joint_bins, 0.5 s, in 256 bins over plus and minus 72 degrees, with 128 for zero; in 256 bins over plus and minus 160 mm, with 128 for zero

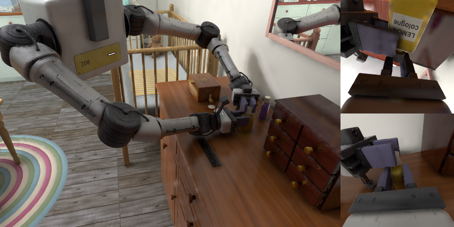R joints 63 -4 -101 66 128 34 125, 586 237 60, 68 74 0, 74 -68 0, 28. L joints 67 58 -97 88 35 34 -143, 596 252 104, 55 -84 0, 84 55 0, 21. Torso joints 370. Base. Camera 804 -528 557, -50 68 -54, 80 59 0

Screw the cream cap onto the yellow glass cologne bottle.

128 128 128 128 128 128 128 59 134 132 125 133 125 120 134 126 128 128 128 128
